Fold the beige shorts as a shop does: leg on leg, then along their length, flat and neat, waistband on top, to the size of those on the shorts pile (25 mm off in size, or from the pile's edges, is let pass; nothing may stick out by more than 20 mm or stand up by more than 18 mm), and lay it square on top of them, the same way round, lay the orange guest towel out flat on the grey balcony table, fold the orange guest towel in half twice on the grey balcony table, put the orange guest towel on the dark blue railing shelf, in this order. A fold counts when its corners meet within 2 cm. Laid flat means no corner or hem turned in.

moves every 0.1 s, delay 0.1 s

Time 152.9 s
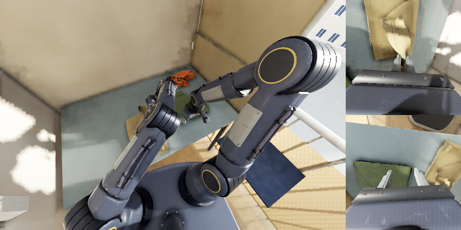C555 R519655354489598514421500439060e551535305 L457659366442578477427438471011e488583307

L512518504497500506500
L511518504498500506500
L511520503499500505500
L511520502499501503500
L508517502499500502500
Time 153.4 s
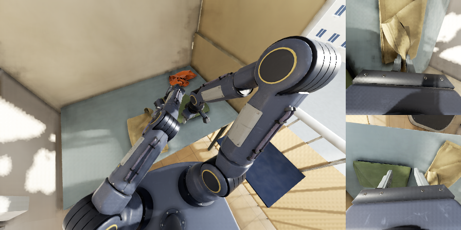C555 R519655354489598514421500439060e551535305 L464671369433570474436428474011e488601312

L506514501499500502500
L504511500
L503506500500500501500
L501502500
hold
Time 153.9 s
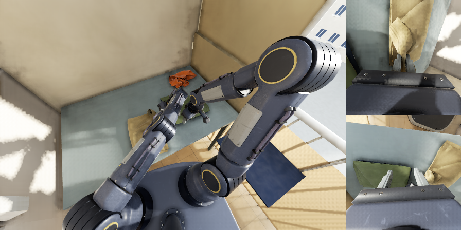C555 R519655354489598514421500439060e551535305 L467677370431567473438426475011e485613315

hold
L500499498
hold
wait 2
L499499499500500500515
L499499499500500500511
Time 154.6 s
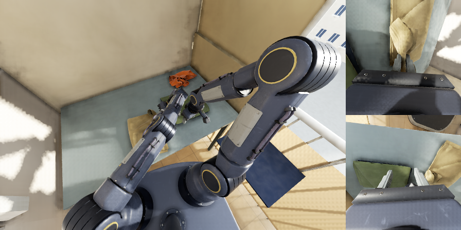C555 R519655354489598514421500439060e551535305 L467677370431567473438426475011e485613315

hold
hold
hold
hold
L499500498
L500502499501500498500
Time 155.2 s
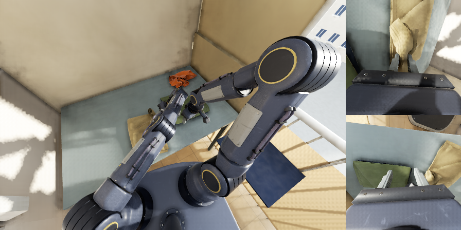C555 R519655354489598514421500439060e551535305 L467677370431567472438426475022e485614315

L501504499502500495508
L501505499503500493500
L500506499504500491510
L501506500505500488500
L501505500506500486500
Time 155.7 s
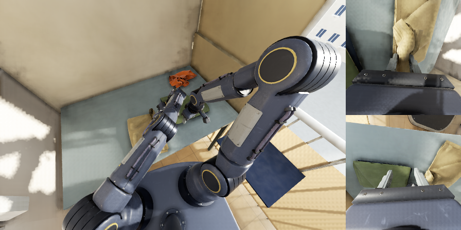C555 R518655354489598514421500439060e551535305 L468680371438574475431433472032e486607314

L502504500506500486500
L502503500506500486504
L503502500506500486500
L504501500506501486500e495477497
L506501501505500486500e492480497
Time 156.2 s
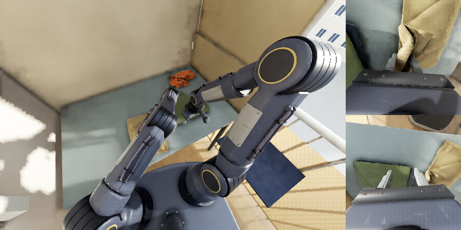C555 R519655354489598514421500439060e551535305 L469682371460590484416457466036e485591312

L509501503506500485500e489482501
L511501504506500486500
L514500505506500486500
L520499507505500486500
L522496508505500488503
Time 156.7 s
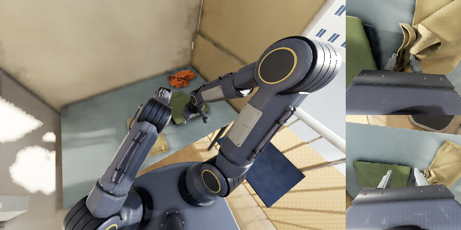C555 R519655354489598514421500439060e551535305 L475683373485599494408484463036e480581311

L520492507504500491500
L514487504502500494505
L507482502501500497500
L503478500501500499503
L501477497
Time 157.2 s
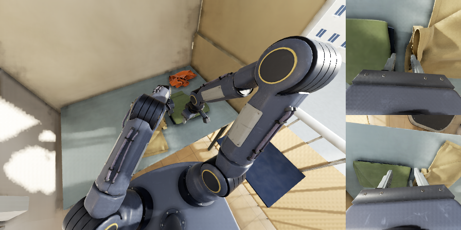C555 R519655354489598514421500439060e551535305 L484678377500600500407500463041e477577311

L499478495500500500503
L496478494
L495479494
L495483493
L495486493500500500503
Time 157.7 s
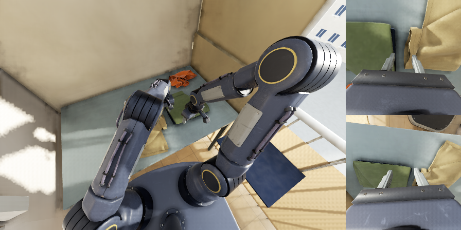C555 R519655354489598514421500439060e551535305 L483666375500600500407500463047e476569307

L495490495
L496493496
hold
hold
L499500499
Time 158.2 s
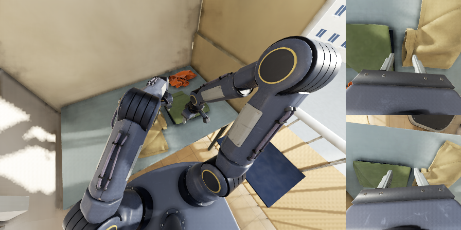C555 R519655354489598514421500439060e551535305 L481662373500600501407500463050e474565304

hold
hold
L496501499500500500497
L493504500500500500491
L489507501
L487509502500500500482
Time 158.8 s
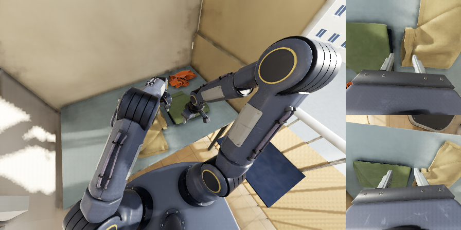C555 R519655354489598514421500439060e551535305 L479663374500600500407500463050e474565305

L485512503
L485515504500500500483e497511509
L486517505
L489518505500500500492
L492517505
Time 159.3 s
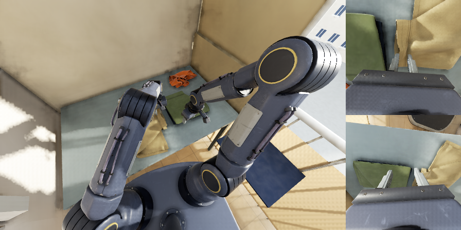C555 R519655354489598514421500439060e551535305 L472671376500600500407500463016e471570310

L495518505
L499519506
L504520507
L506520505
L508519501
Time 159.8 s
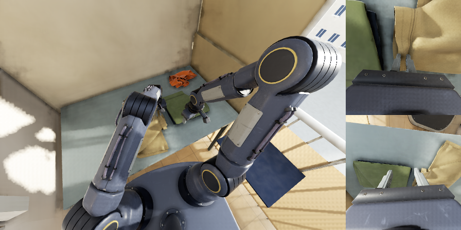C555 R519655354489598514421500439060e551535305 L472682380500600500407500463014e470578315

L509512494
L508506486
L508501480
L508500477
L509500476
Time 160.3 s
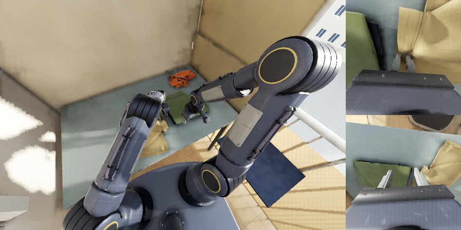C555 R519655354489598514421500439060e551535305 L476687374500600500407500463014e473579314

L508500476
L507500476
L507499477
L506500481
L505500485
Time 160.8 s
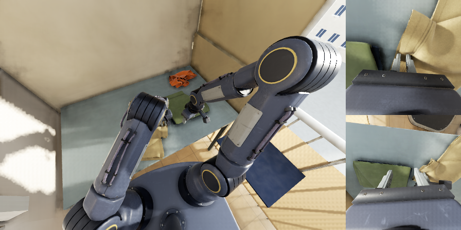C555 R519655354489598514421500439060e551535305 L481687362500600500407500463014e478572308

L503500488
L502500491
L501502494
L501504496e505504500
L500504497
